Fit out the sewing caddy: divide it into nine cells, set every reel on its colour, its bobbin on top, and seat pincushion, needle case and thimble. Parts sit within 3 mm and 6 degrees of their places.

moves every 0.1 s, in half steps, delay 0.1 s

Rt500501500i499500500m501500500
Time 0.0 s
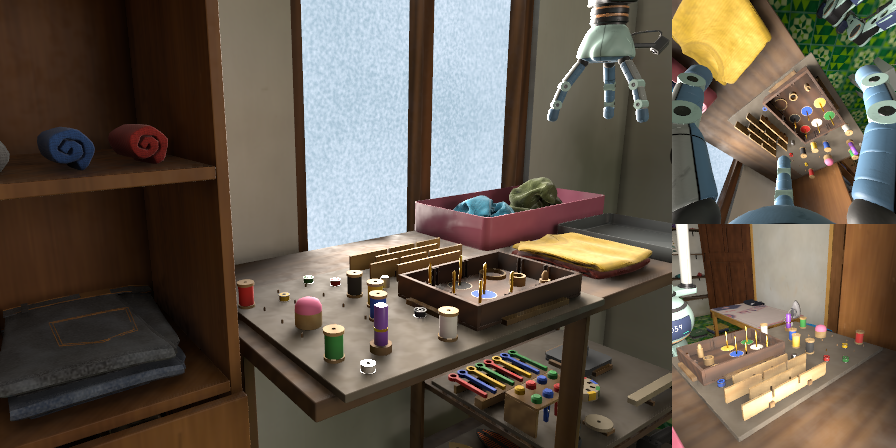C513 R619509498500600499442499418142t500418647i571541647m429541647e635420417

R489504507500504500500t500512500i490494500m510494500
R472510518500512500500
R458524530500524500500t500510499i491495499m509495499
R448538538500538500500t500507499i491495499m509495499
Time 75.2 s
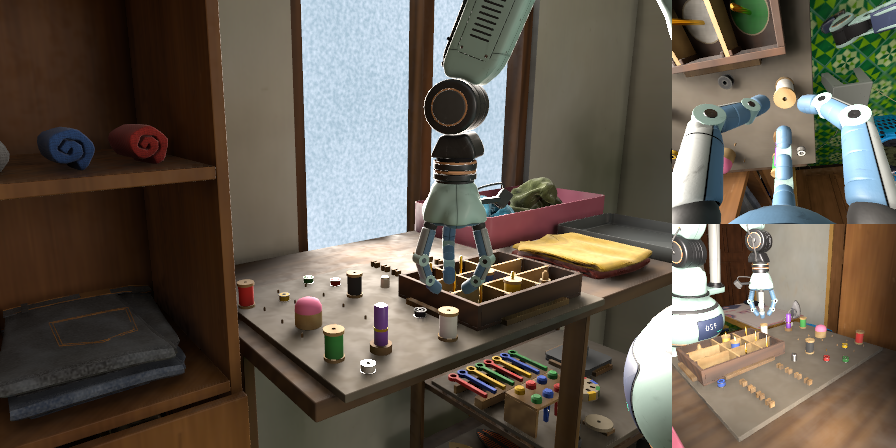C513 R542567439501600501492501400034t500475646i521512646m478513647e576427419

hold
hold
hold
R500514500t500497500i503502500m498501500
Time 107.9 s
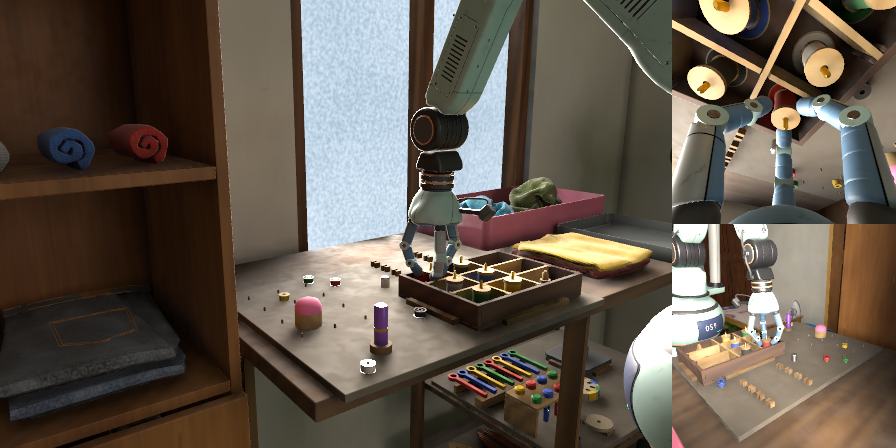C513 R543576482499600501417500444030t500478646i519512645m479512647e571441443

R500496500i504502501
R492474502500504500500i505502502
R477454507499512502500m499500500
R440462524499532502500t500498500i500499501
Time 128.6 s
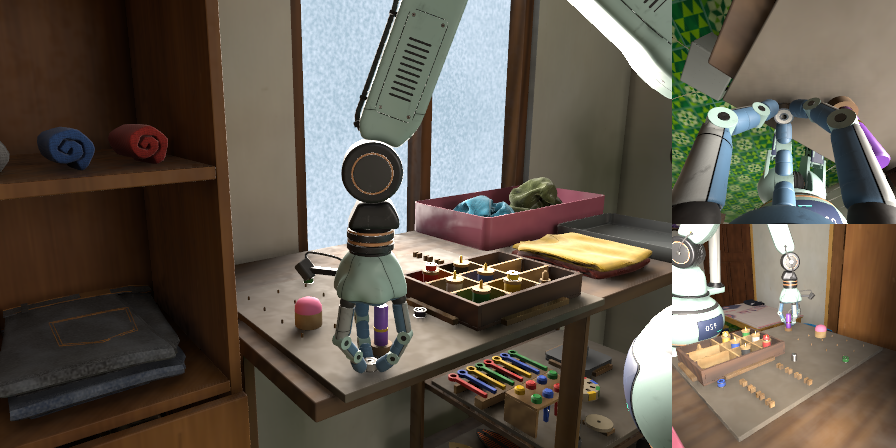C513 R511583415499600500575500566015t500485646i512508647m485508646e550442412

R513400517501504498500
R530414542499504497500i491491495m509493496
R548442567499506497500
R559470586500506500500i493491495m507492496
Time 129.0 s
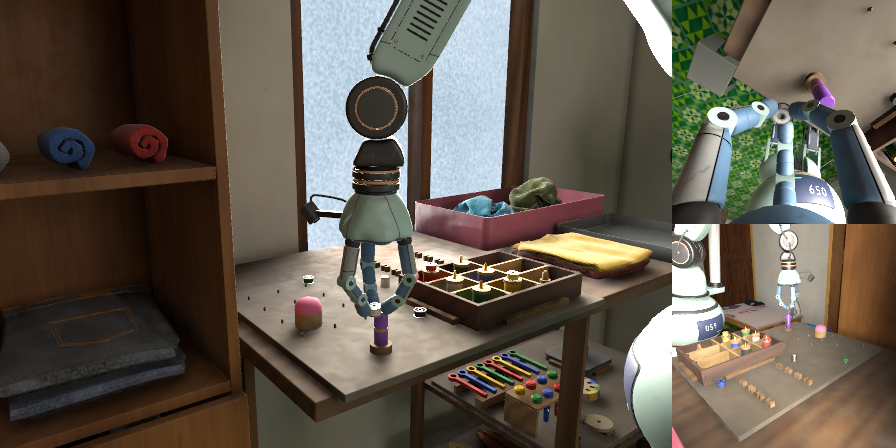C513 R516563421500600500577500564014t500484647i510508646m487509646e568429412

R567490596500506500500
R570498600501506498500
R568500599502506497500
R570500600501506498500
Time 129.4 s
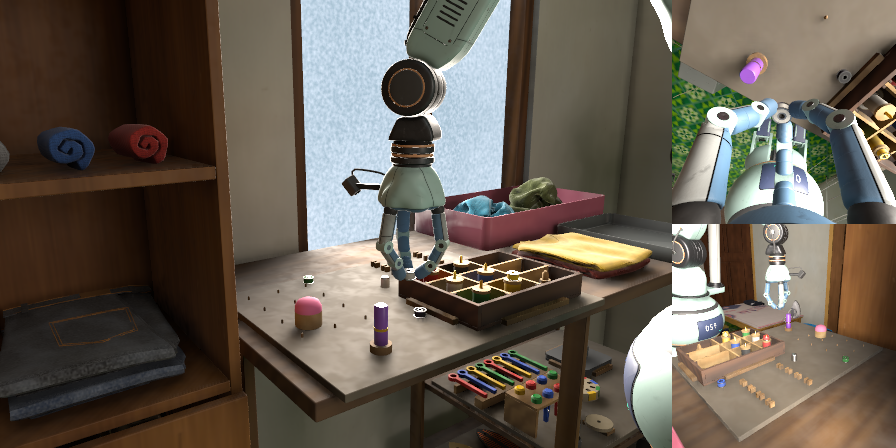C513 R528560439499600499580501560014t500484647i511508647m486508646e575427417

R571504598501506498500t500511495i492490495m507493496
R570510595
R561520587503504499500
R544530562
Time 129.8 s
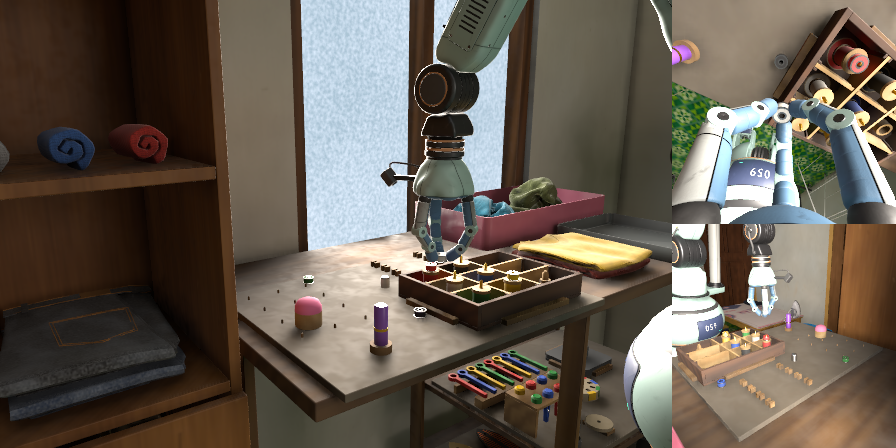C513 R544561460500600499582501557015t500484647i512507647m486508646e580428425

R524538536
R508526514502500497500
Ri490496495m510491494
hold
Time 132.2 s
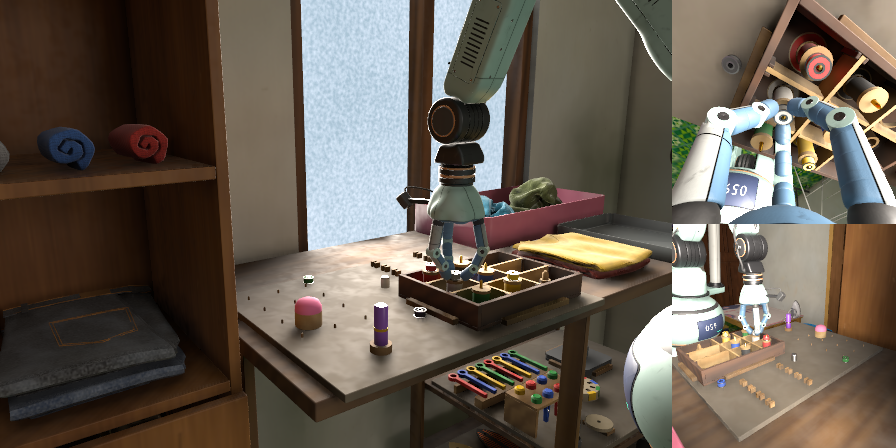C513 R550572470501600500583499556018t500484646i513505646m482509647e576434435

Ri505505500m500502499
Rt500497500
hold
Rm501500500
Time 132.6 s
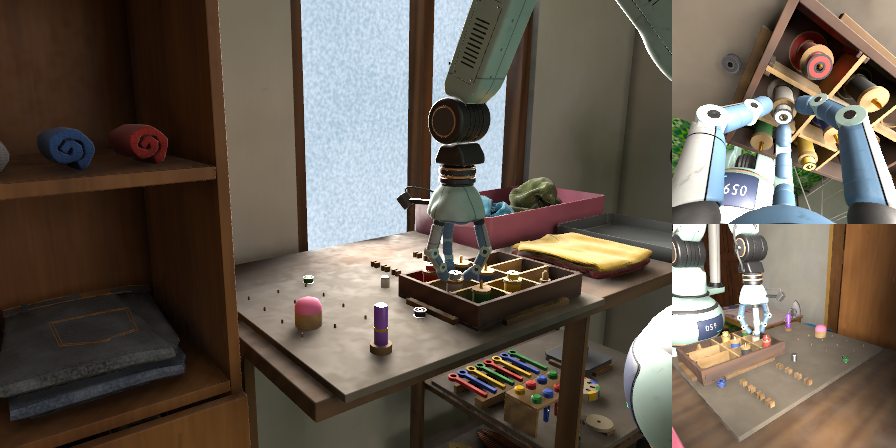C513 R550572470501600500583499556029t500478646i519511646m480511646e576434435

R499496502
R496474502499496502500
R486454508499490502500
R455456524500470500500
R422468541501450498500
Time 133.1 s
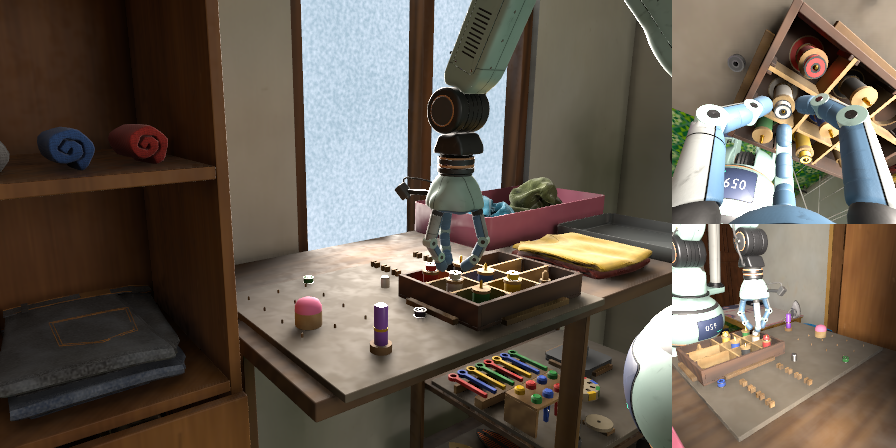C513 R548567471500600500581500559028t500478646i519511646m481511647e578432433

R406488550500436500500
R403504550500428500500
R409512547500428500500
R414514543500426500500
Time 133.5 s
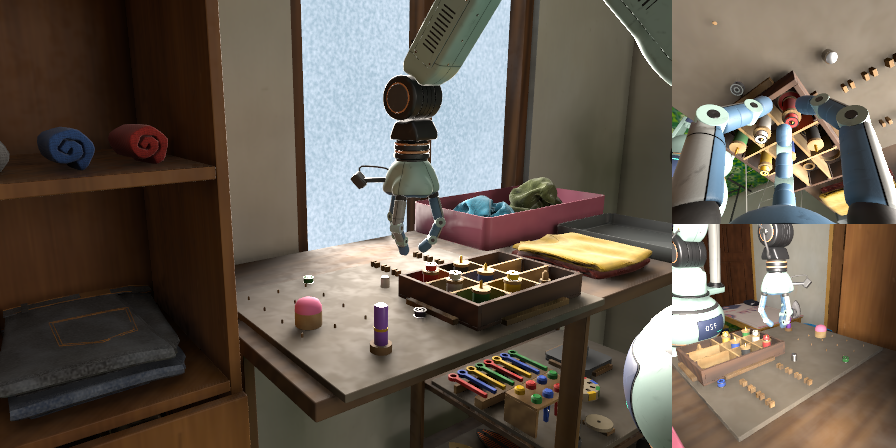C513 R529563481500600500546500589028t500478646i519511646m481511647e570438437

R417516543501426503500
R417516543501426503500
R416518544502426501500
R409522547502426501500
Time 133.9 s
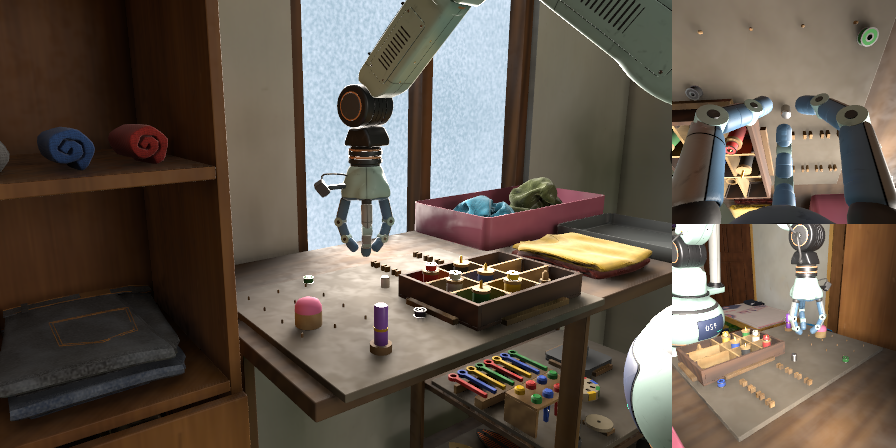C513 R511567491500600499491501600028t500478646i519511646m481511647e560450444

R407528548502432501500
R413534545502440501500
R437538534501458503500
R461536521501476503500
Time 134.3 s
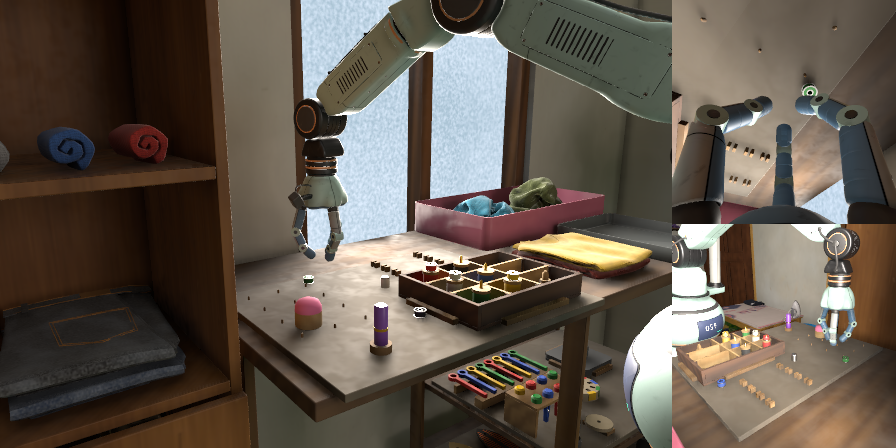C513 R491573501501600499443501582028t500478646i519511646m481511647e548470450

R482520510
R495508504502498501500
hold
hold
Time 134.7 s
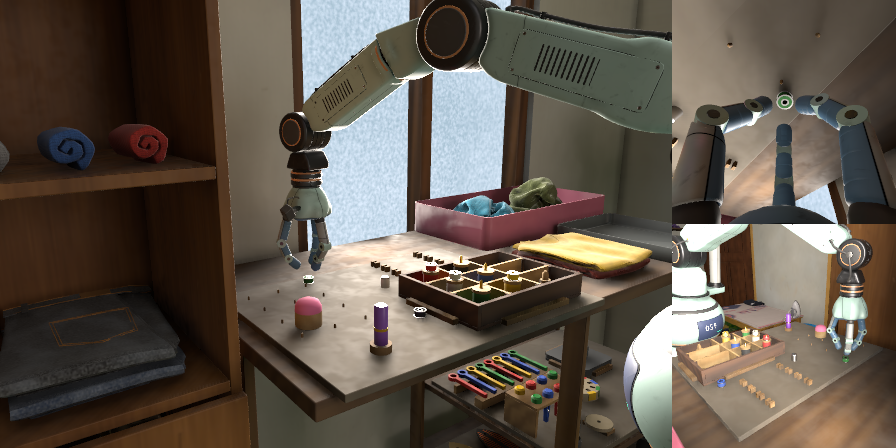C513 R486578504500600499434500575028t500478646i519511646m481511647e545478453

R500510500t500499500i501501500m499501500
R499522502502500501500
R499530502
R500528500
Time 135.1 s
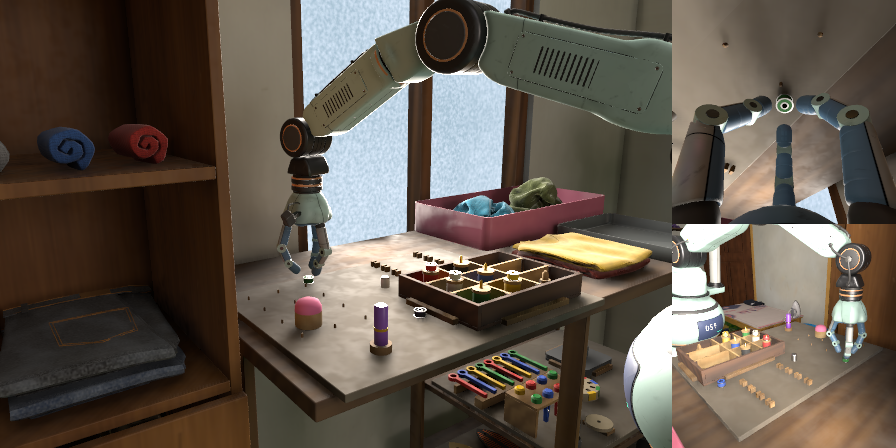C513 R485581504499600500434499575030t500477646i520511646m480512647e545479453

R499520502
R499512502
hold
hold
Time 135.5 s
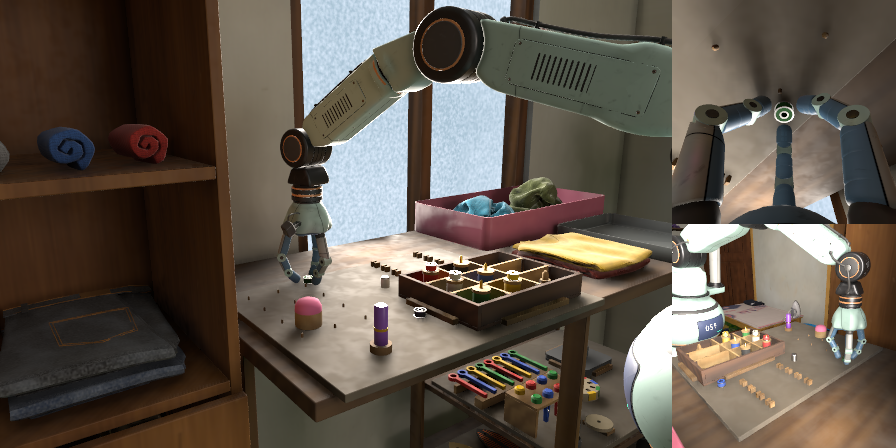C513 R485585504499600500434499575031t500477646i520512646m480512647e544482453

hold
Rt500504500i496498500m504497500
hold
Rt500504500m504497500
Rt500504500i496498500m505497500
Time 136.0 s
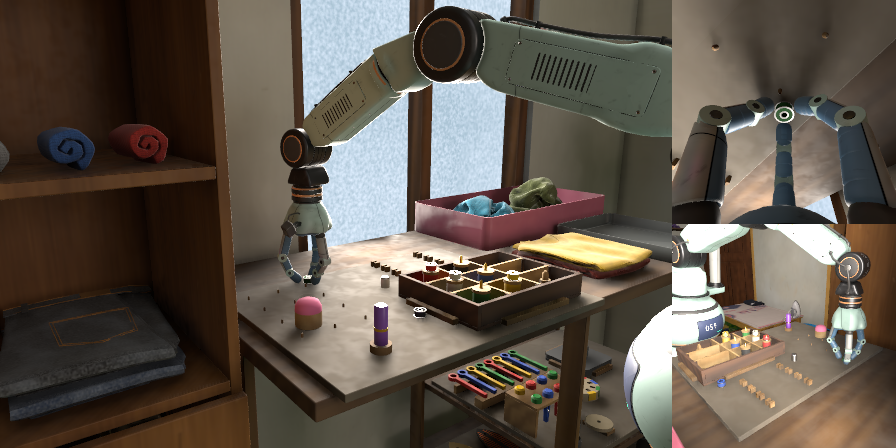C513 R485585504499600500434499575024t500480646i517510646m483510647e544482453

Rt500504500i496498500m505498500
Rt500504500i496498500m505497500
Rt500500501i500499500m501499499
Rt500502499i496497498m505497497
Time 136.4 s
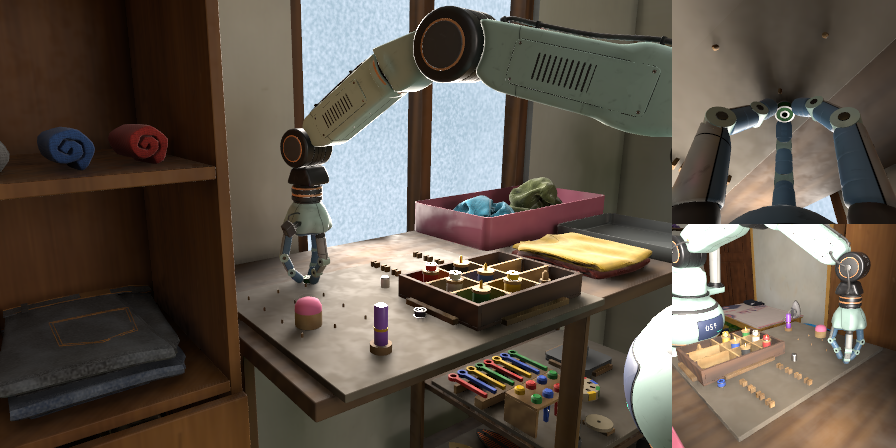C513 R485585504499600500434499575017t500484647i515509647m486508648e544482453

Rt500506496i491495495m509495494
Rt500509495i488494494m511494494
R505488496t500508496
R514464490500502500500
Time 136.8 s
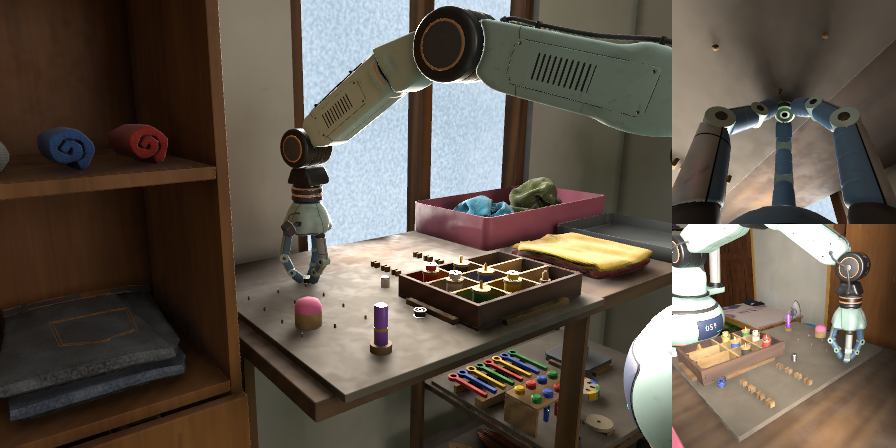C513 R486585504499600500434499575015t500485646i514508646m487507646e544482453

R539450475500508500500
R570452456500516500500
R591458441498522499500
R600466435498526499500
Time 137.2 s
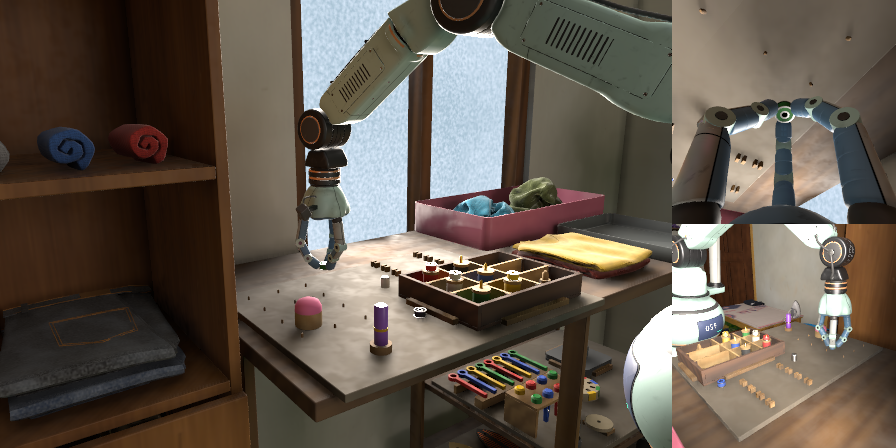C513 R497575497499600501441499581015t500485646i514508646m487507646e550467449

R601472436498528499500
R604474435498530499500
R604476435498532499500
R602476434499532497500
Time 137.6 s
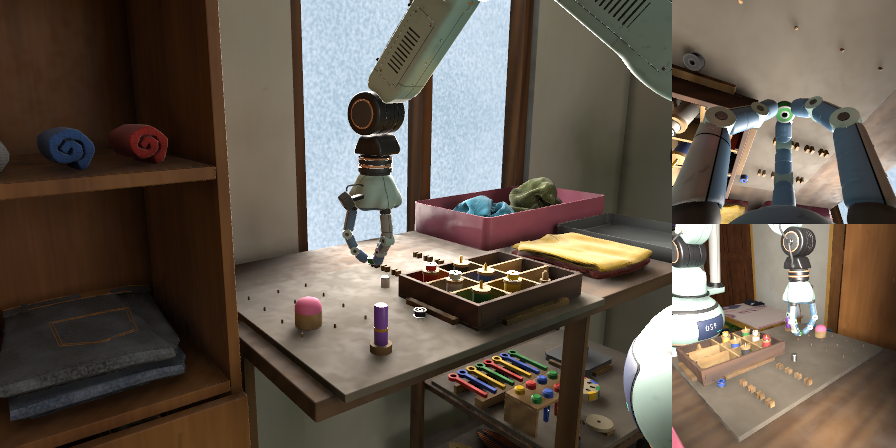C513 R522568481499600501463499593015t500485646i514508646m487507646e565442439

R603476432499532497500
R605478433497530498500
R604482435497526498500
R601490436498522499500
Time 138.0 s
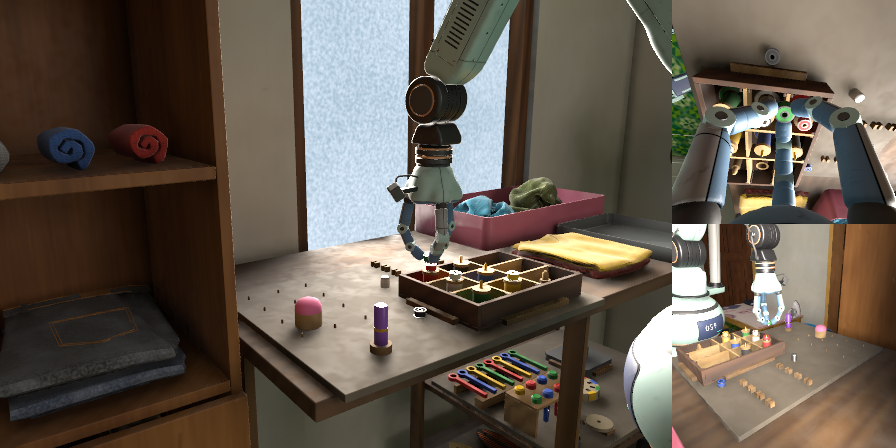C513 R542564468499600501482499598015t500485646i514508646m487507646e575432431

R585504447498518499500i490493494m510496496
R554522466499512497500
R528526482
R509514494
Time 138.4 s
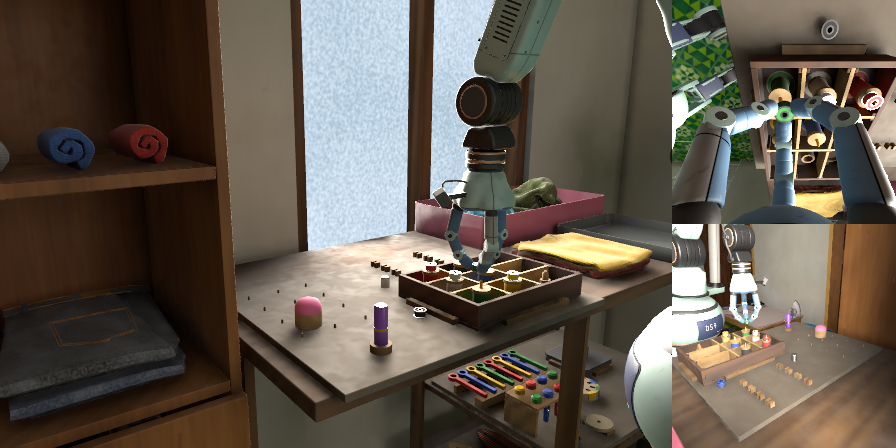C513 R558566457500600501493499600015t500484646i514508646m487507646e584426425

hold
hold
R499504502
R501510503
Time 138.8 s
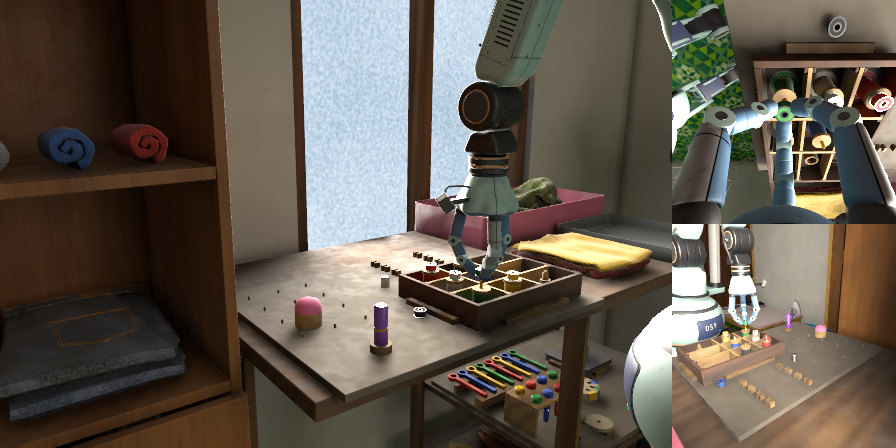C513 R559567457500600500493500600015t500484646i514508646m487507646e583427425

R501514503
R501516503
R500516500i489495494
R500516500
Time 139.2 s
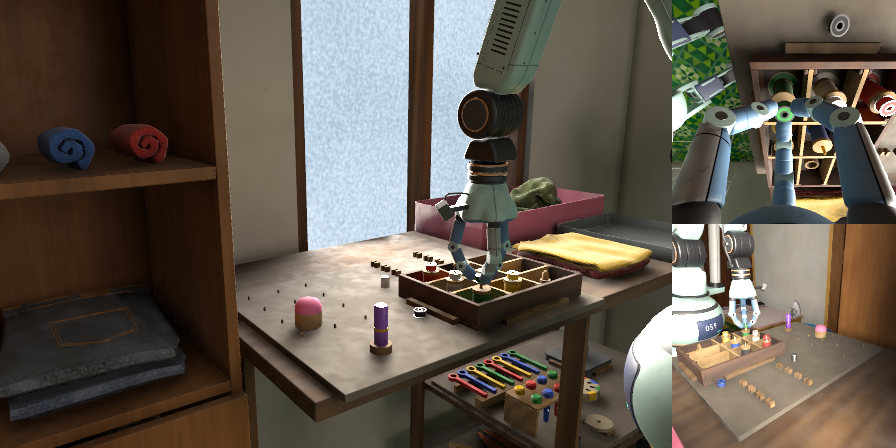C513 R559570457501600500493500600015t500484646i514508646m487507646e581428428

R500512500
R500508500499500502500
R500506500
R500502500
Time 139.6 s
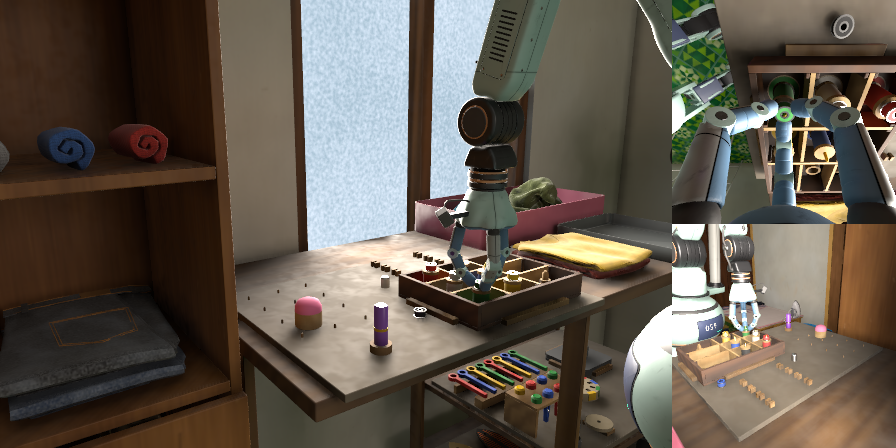C513 R559572457500600500493500600015t500485646i514508646m487507646e580430430

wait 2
Rt500505498i492495496m507497496
Rt500502499i497498499m503499499
Rt500499500i501501500m499501500
Rt500497500i503502500m497502500
Rt500496500i503502500m497502500
hold
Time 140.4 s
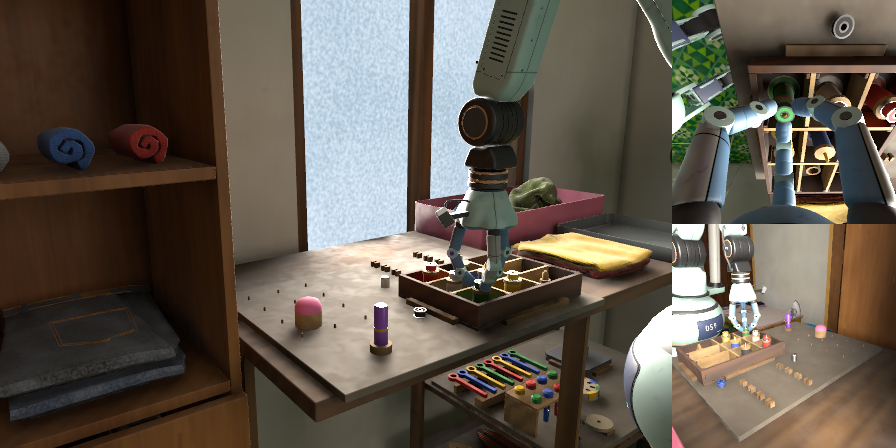C513 R559572457500600500493500600019t500483646i516509646m486508646e579430430

Rm496502500
Rt500499500
Rt500499500i501501500
hold
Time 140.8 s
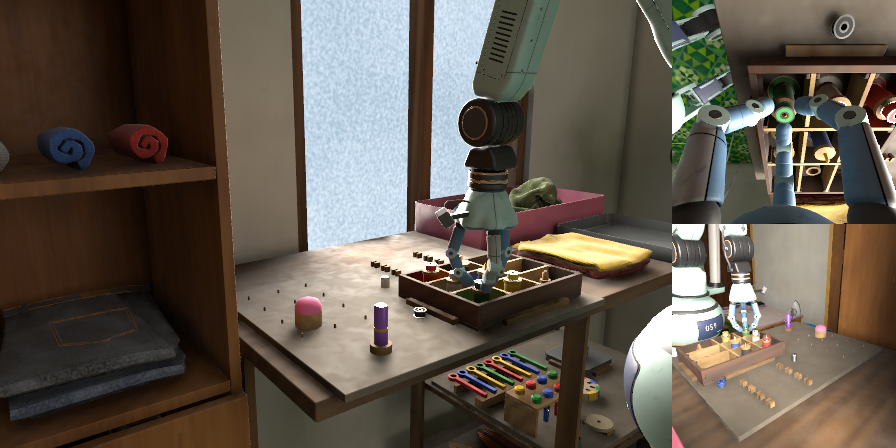C513 R559572457500600500493500600025t500480646i518510646m482510646e579430430

R500496500t500499501
R500478500500496500500t500499501
R493458500500488500500
R473456502501466498500
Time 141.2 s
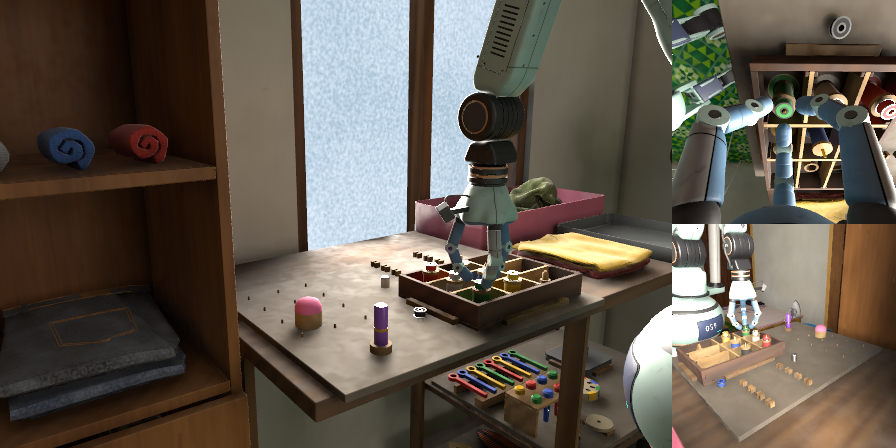C513 R558569457500600500491500600028t500478647i519511646m481511646e581429428

R455466505501444498500
R444486507500434500500
R442506506500432500500
R447518505500432500500
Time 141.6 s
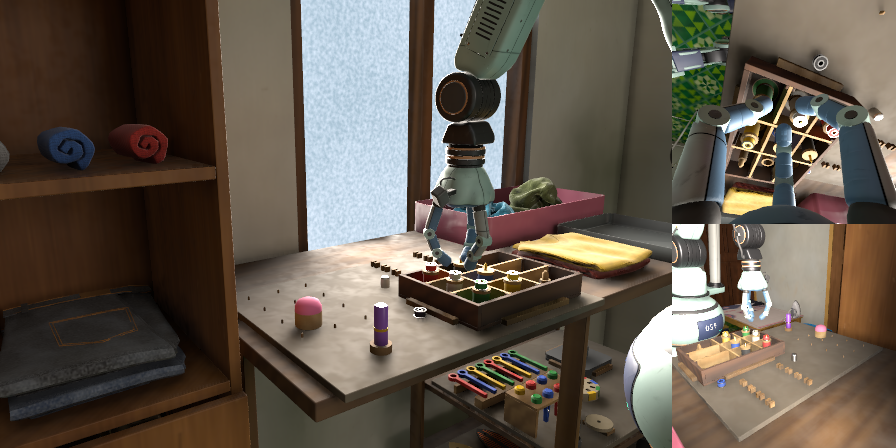C513 R548564459500600500451500587028t500478647i519511646m481511646e581427424

R450526504500432500500
R455538505500432500500
R459548505500436500500
R472550504500450500500
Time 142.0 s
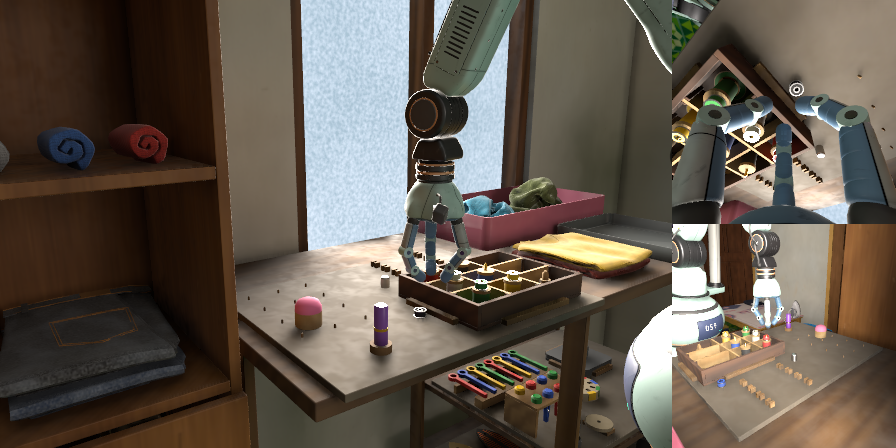C513 R538571460501600500414501551028t500478647i519511646m481511646e573432429

R487544502500468500500
R496526500502486501500
hold
hold
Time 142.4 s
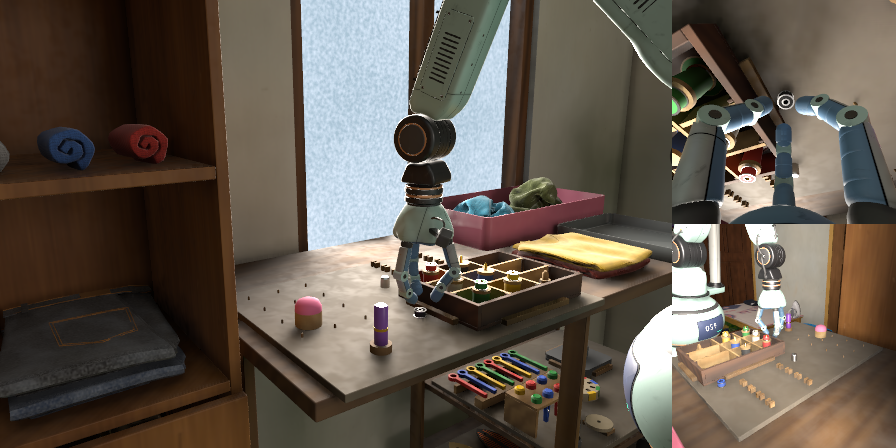C513 R535578460501600500405500532028t500478647i519511646m481511646e566439433

hold
R495500504503500495500t500505500i497498501m504498501
R488502509506500490500
R483502513510500485500t500505500i496498500m504498500
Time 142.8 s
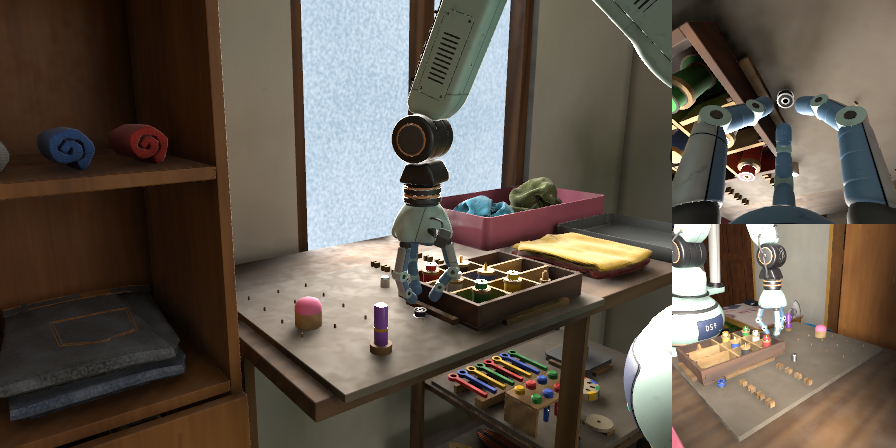C513 R534578461503600502405502532024t500481647i518510647m482510647e565439433

R482504514511500483500t500505500i495497500m506497500
R482508514512500484500t500505500i495497500
R484510514511500486500t500505500i495497500m505497500
R489514510507500488500t500505500i495497500m506497500
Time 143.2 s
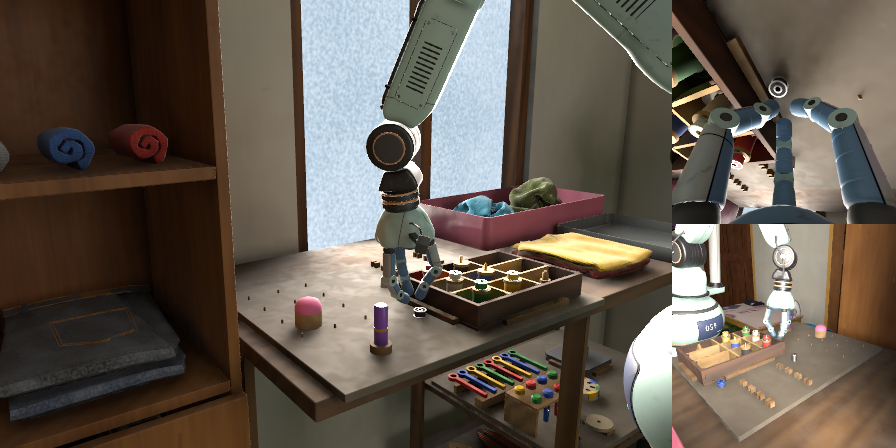C513 R531579464515598510406511533012t500487647i513507647m488507647e559443433

R492518505504500493500t500505500i495497500m506497500
R496520502504500498500t500505500i495497500m506497500
R500520500t500505500i495497499m505497499
R501512498500500500500t500504498i494497497m506496496
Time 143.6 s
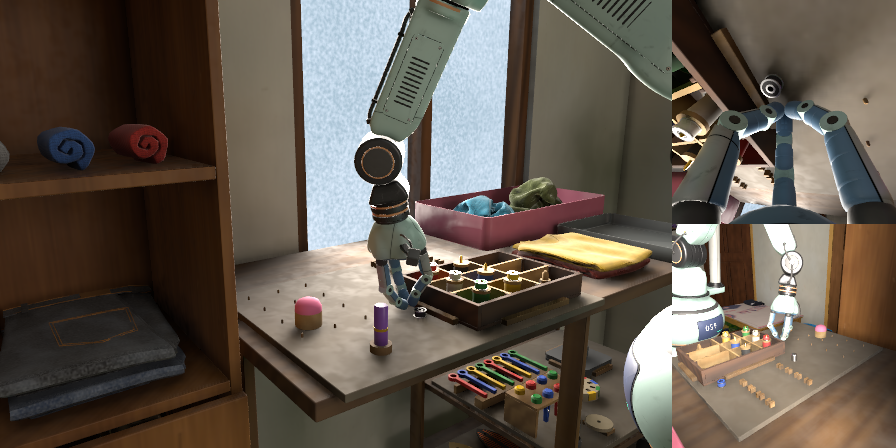C513 R529583465520597514407514533001t500492647i508505648m493504648e555447433

R501506498t500507496i491495495m509494494
R503504495t500505497i493496496m507495496
R509502489t500505498i494496497
R511500483
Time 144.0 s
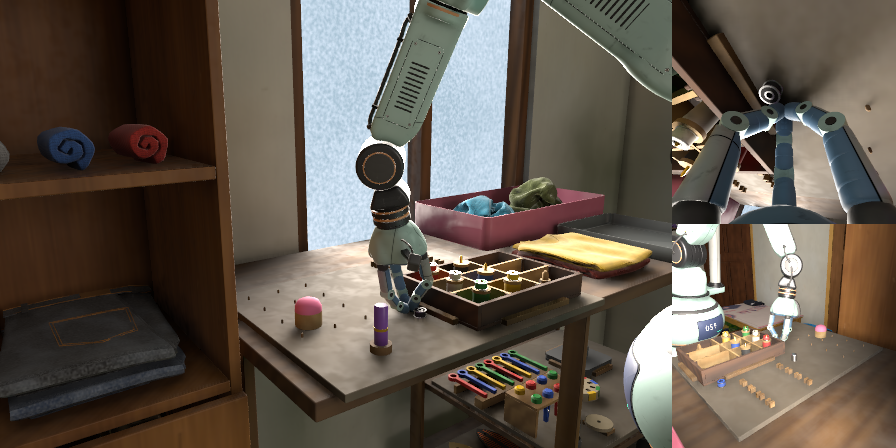C513 R530585465520597513407514533000t500493647i506504647m494504648e554448434

R508500479
R507502478
R507502481
R506500487
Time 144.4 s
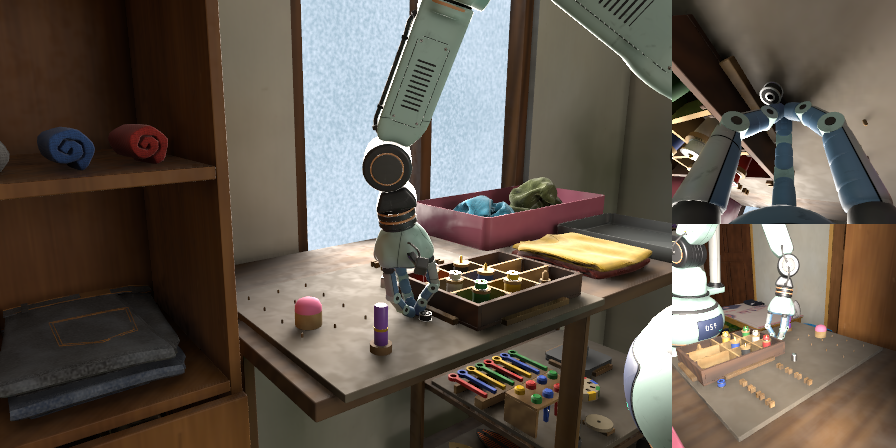C513 R532585460520597514407514533000t500493647i506504647m494504648e554447432

hold
Rm507496496
Ri495497497
R499500502t500504497
R498490503t500499498i500500498m501499497
R495478504499500502500t500490499i508504499m492505499
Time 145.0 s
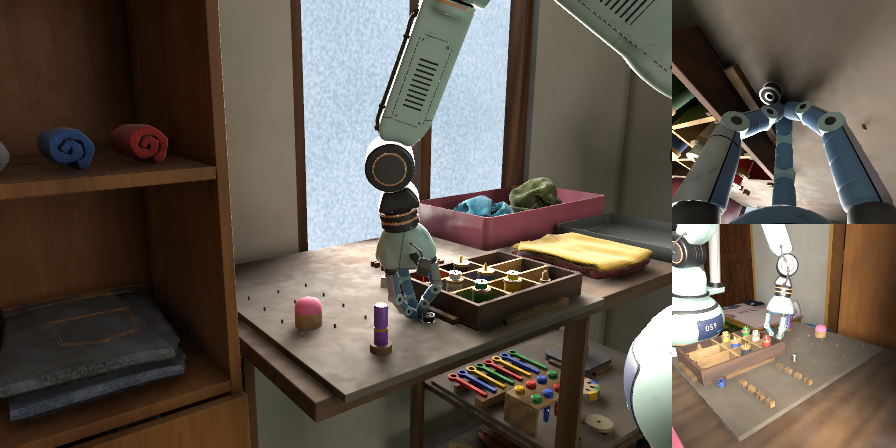C513 R532584459520597513407514533000t500493647i507504647m494504648e554446431

R499472497495504508500t500484500i513508500m486508500
R506470487490510515500i513507501m486508501
R512480484487514520500m491505500
R515492483486514522500t500498500i503502500
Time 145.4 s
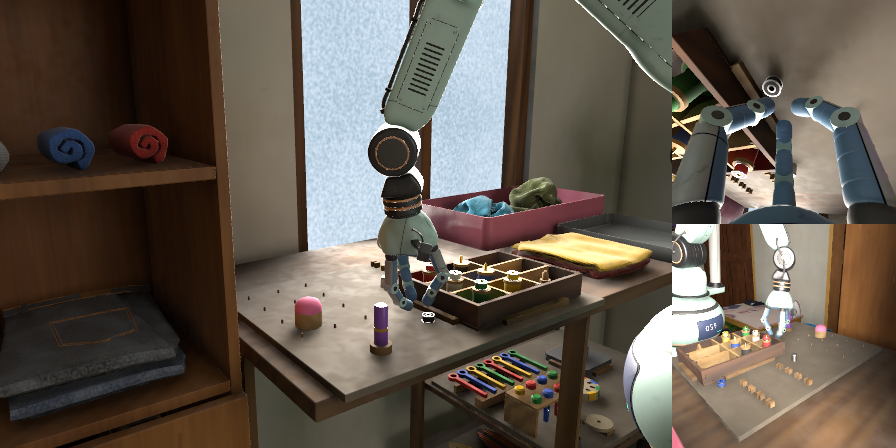C513 R532579458514599509407510536024t500479647i517510647m483510647e560441430

R511498486489510517500
R507498493493508512500
R503500495496504507500
R501500498
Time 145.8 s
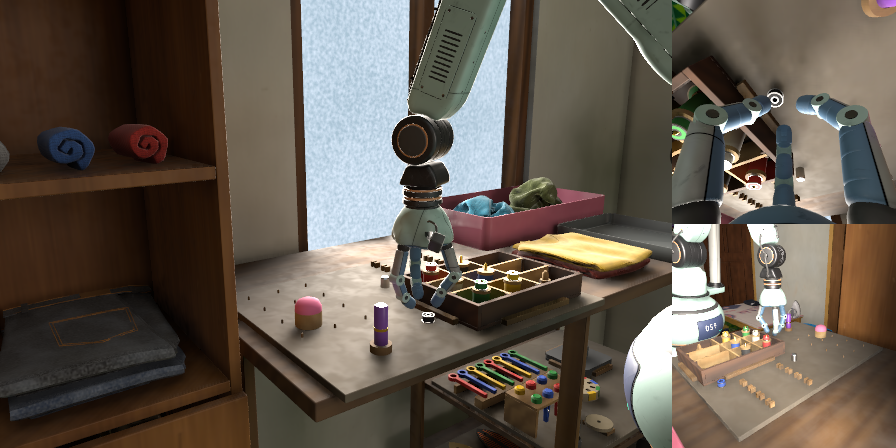C513 R534578455501600501410501544031t500476647i520511647m479512646e565438431

hold
hold
R507502500
R514506500
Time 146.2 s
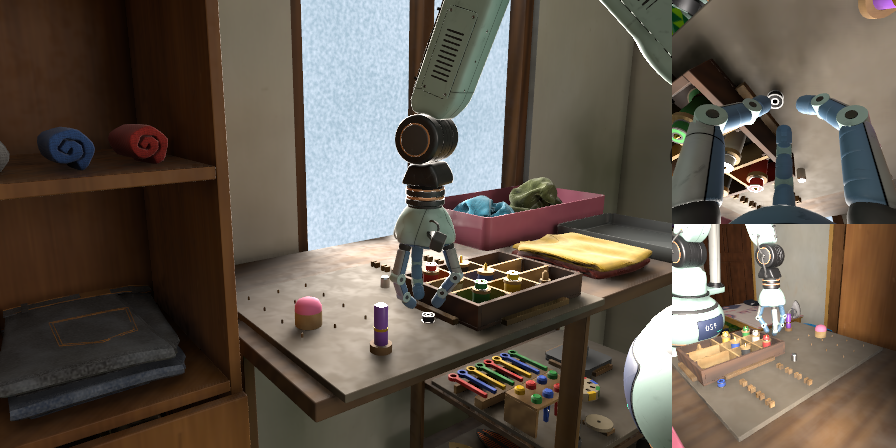C513 R535578455500600500410500544031t500476647i520511647m479512646e566437431

R513514501
R509520501500502500500
R504524500
R503526499
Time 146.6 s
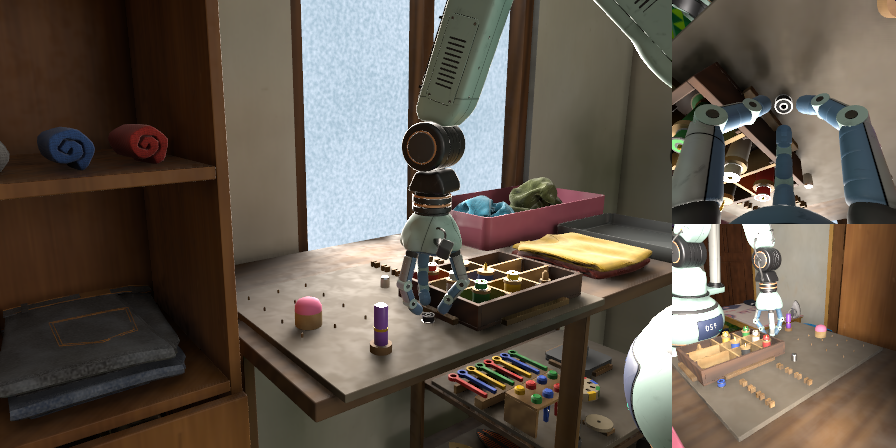C513 R537581455500600500411500545031t500476647i520511647m479512646e565439432

R500520500
R500510500
R500504500
hold
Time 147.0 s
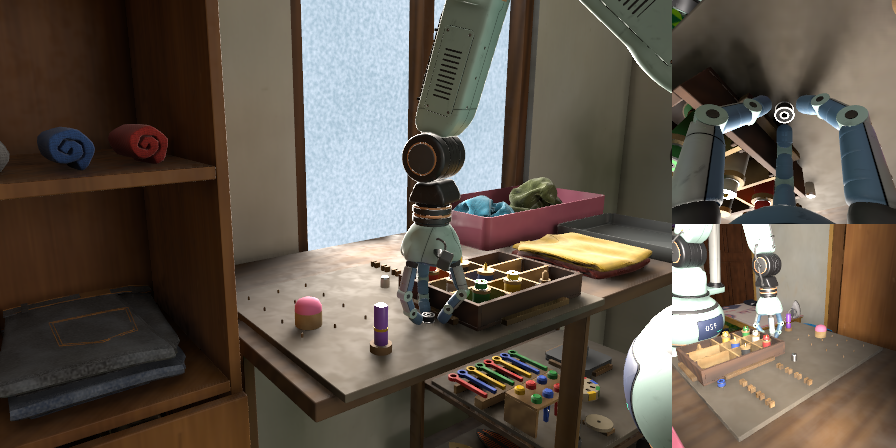C513 R537585455500600500411500545030t500477646i520511647m480512646e562441434

Rm499499501
hold
Rt500504500i496498500m503497501
hold
Rt500505500i495497500m504497500
Rt500505500i495497500m505496500
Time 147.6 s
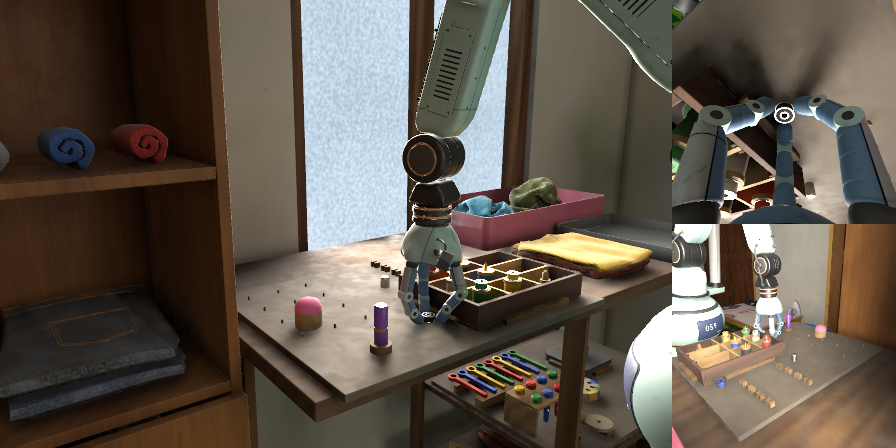C513 R537585455500600500410500545024t500480646i517510647m483511647e562441434

Rt500504500i495497500m505496499
Rt500505500i495497500m505496499
Rt500501500i498499499m503498499
R500502500t500504498i494496497m507496497
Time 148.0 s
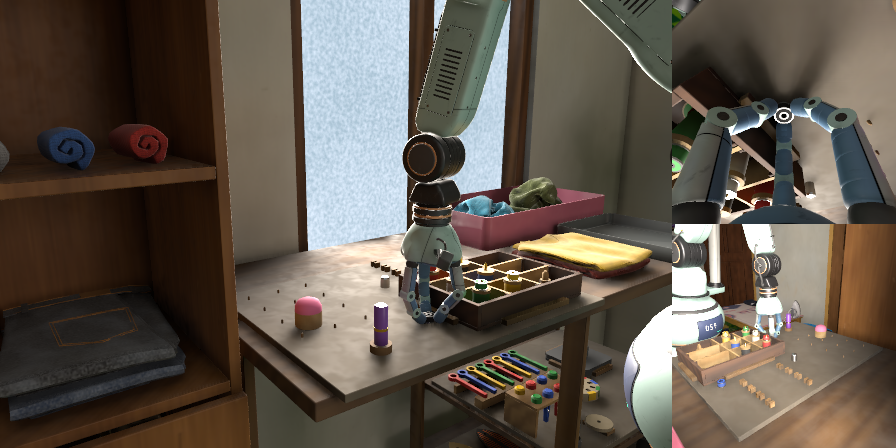C513 R537585455500600500411500545017t500484647i514508648m485509648e562441434

Rt500507496i490494494m511494494
Rt500509495i488493493m513493493
R500498500
R500476500m511494494
R504452505i489493494
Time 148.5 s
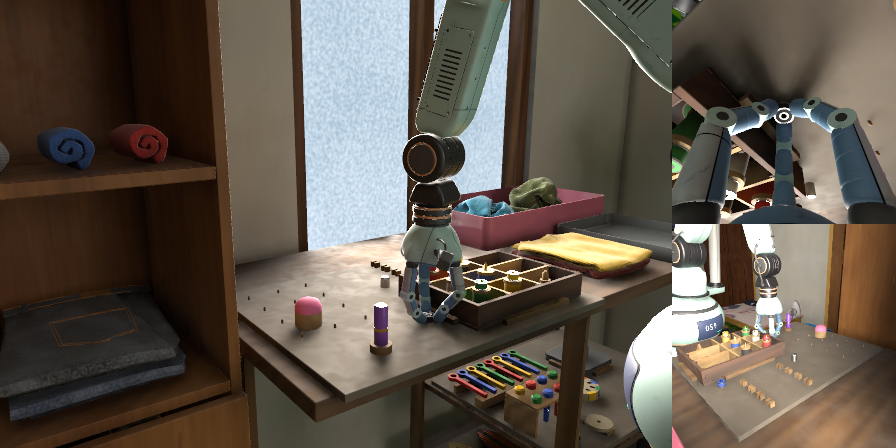C513 R537585455500600500411500545015t500485646i513508647m486508647e562441434

R513430520
R522418540
R534428563
R545446582
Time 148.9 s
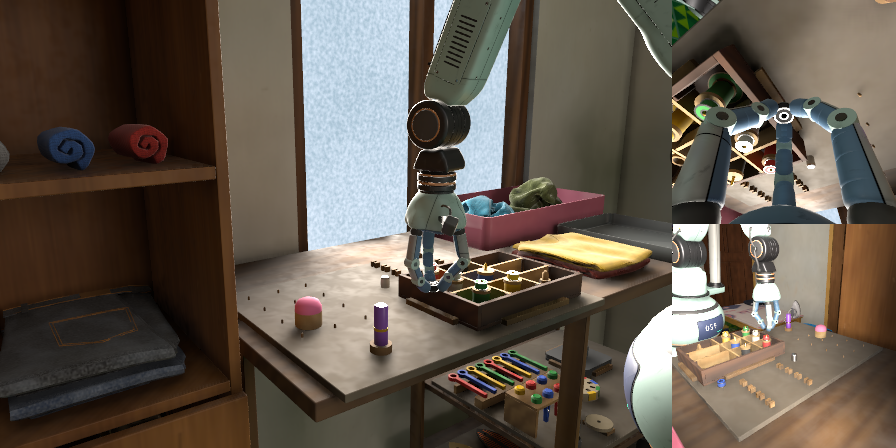C513 R540571459500600500410500545015t500485646i513507647m486508647e572433429

R551468593
R553482597501498498500
R553496597
R548508586
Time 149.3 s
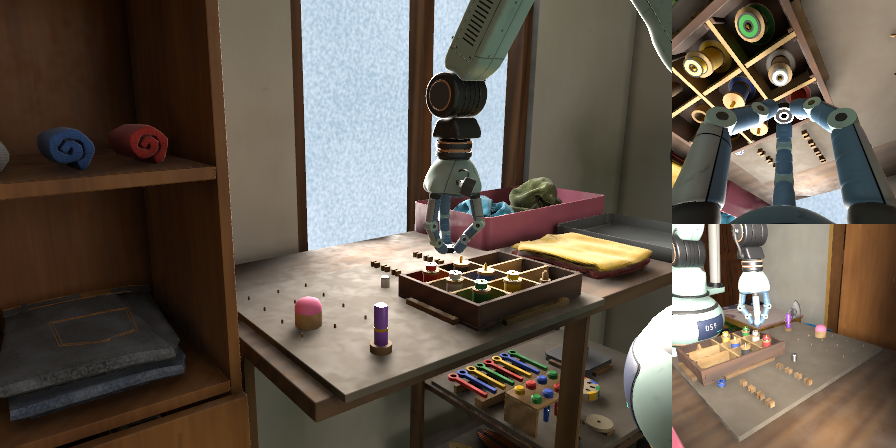C513 R550562479499600500410500544015t500485646i513507647m486508647e580431434

R533522561
R518532532
R506522513
hold
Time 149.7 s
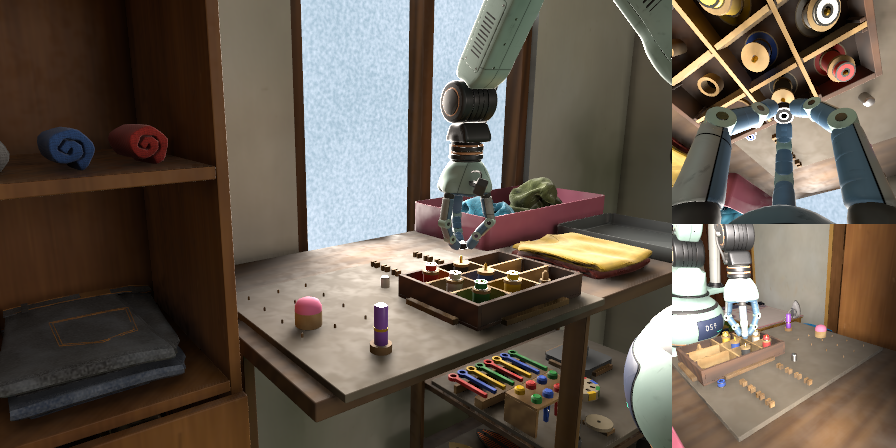C513 R558566492500600499410500544015t500485646i513507647m486508647e581436443

hold
hold
R499502497
R499506494
